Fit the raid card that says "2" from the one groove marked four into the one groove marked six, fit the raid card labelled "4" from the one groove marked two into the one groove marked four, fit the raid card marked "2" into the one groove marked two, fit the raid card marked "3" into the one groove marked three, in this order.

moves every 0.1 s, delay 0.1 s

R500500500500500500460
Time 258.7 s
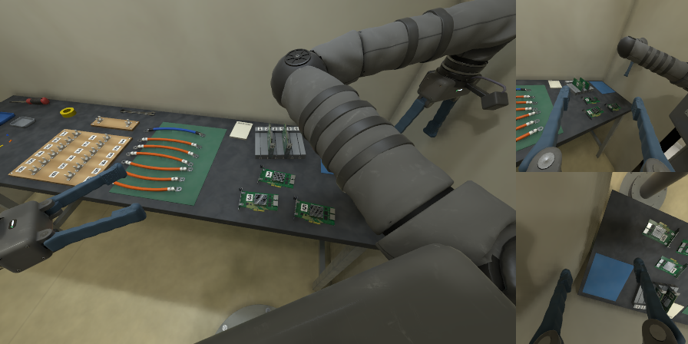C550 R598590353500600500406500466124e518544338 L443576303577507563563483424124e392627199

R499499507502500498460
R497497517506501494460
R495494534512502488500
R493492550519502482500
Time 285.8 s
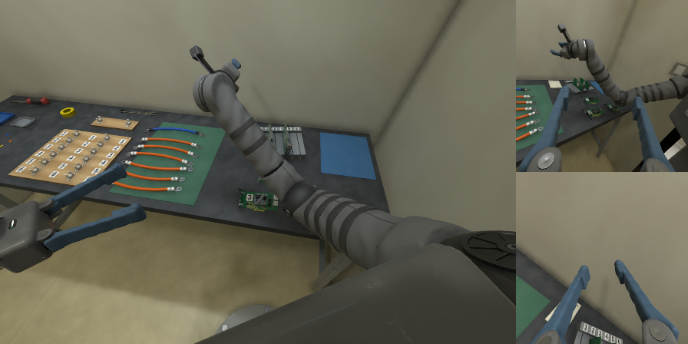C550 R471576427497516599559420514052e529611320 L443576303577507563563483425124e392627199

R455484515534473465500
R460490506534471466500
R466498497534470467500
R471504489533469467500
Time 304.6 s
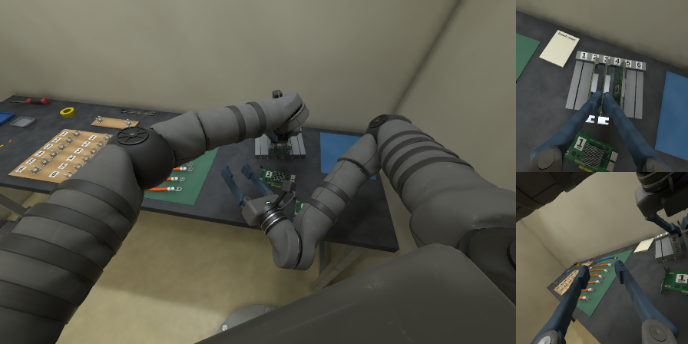C550 R483609343445499584575543550052e575577342 L516627393498583555600501503000e454559305

hold
L500502500499500500510
L500502500499500500508
hold
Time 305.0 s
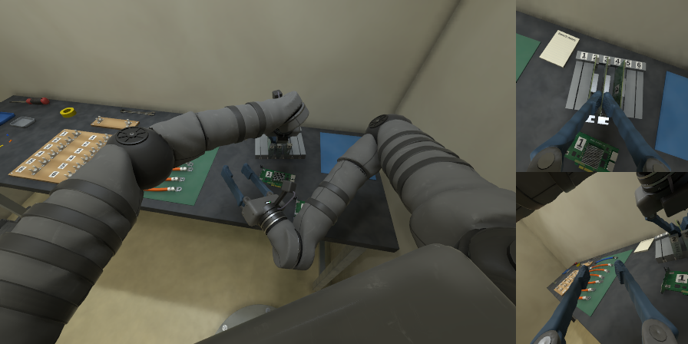C550 R483610343445499584575543550052e575577342 L516627393498584555600501503016e454559305

hold
hold
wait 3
L500493500
L500485500
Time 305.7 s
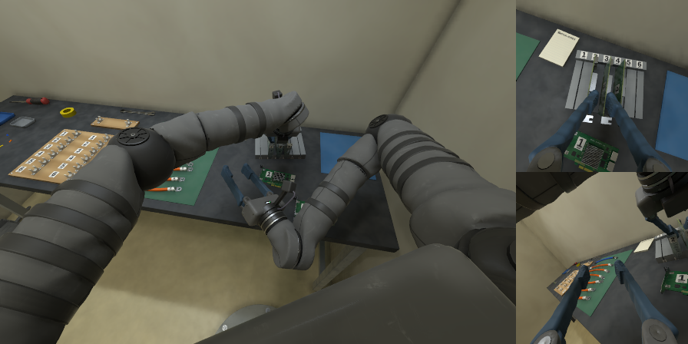C550 R483609343445499584575543550052e575577342 L516627393498584555600501503014e454559305

L500476500
L500470500
L500471500
L500475500
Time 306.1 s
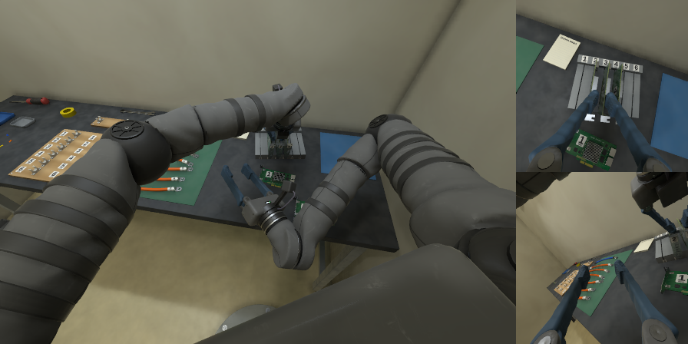C550 R483610343445499584575543550052e575577342 L516618393498584555600501503014e453554305

L500484500
hold
hold
hold
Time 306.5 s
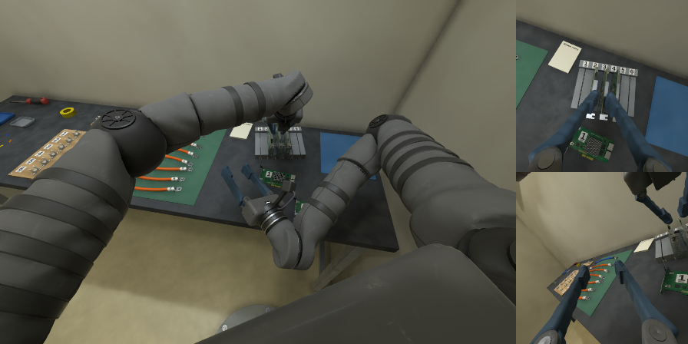C550 R483609343445499584575543550052e575577342 L516615393498584555600501503014e453552305

hold
L500493500500500500540
L500485500500500500540
L500474500500500500540
L500467500500500500540
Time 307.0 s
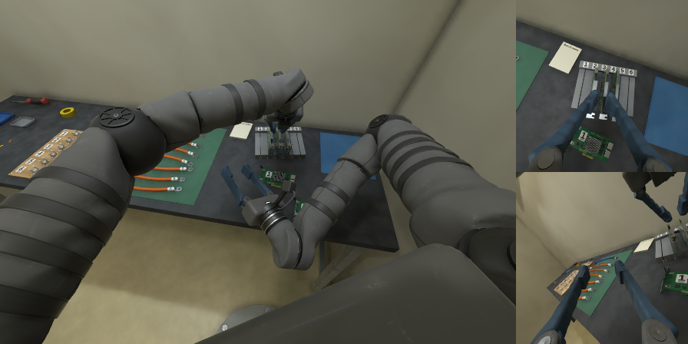C550 R483609343445499584575543550052e575577342 L516612393498584555600501503017e453549305

L500467500500500500540
L500473500500500500540
L500483500500500500540
L500491500500500500540
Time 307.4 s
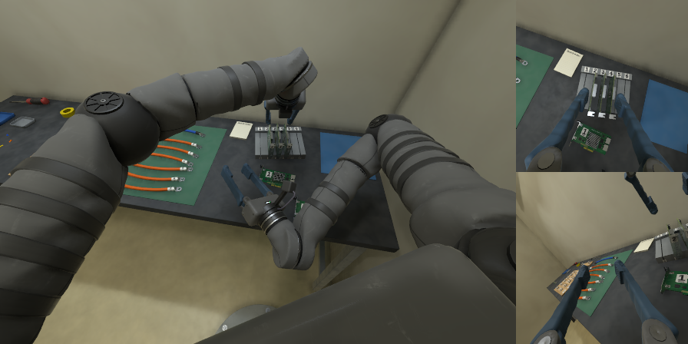C550 R483609343445499584575543550052e575577342 L516602393498584555600501503054e452544305

L500496500500499500540
L500499500500499500540
L500500500500500500526
hold
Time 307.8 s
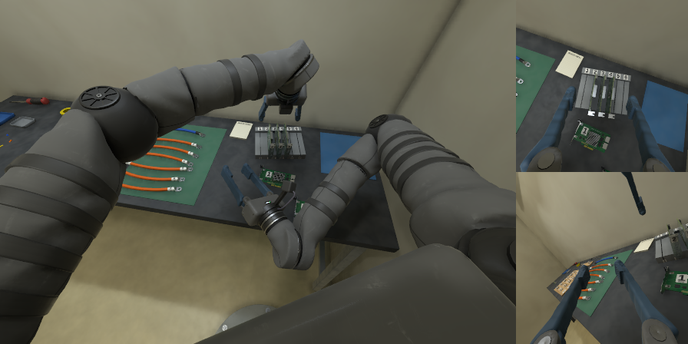C550 R483609343445499584575543550052e575577342 L516601393498584555600501503123e453543305

hold
L500500500
hold
hold
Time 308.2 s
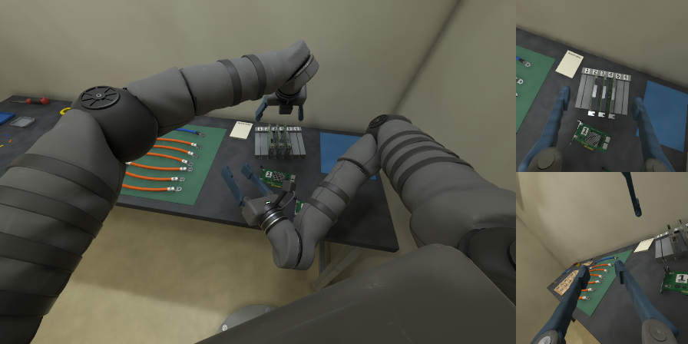C550 R483609343445499584575543550052e575577342 L516601393498584555600501503123e453543305

hold
hold
hold
hold
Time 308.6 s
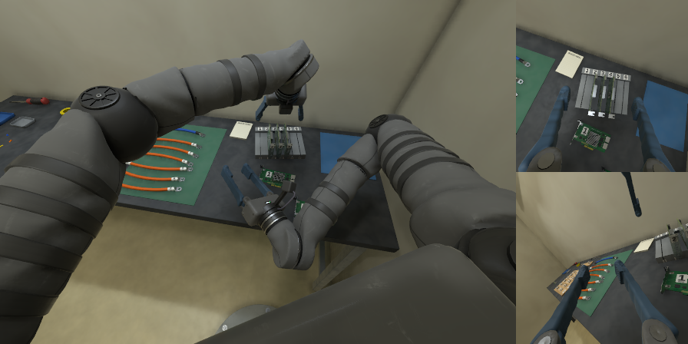C550 R483609343445499584575543550052e575577342 L516601393498584555600501503123e453543305

hold
hold
hold
hold
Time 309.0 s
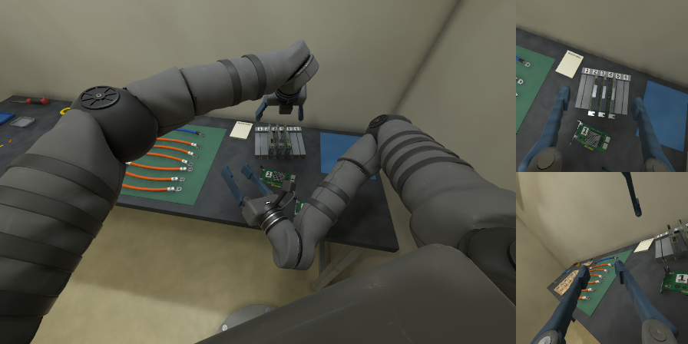C550 R483609343445499584575543550052e575577342 L516601393498584555600501503123e453543305

done
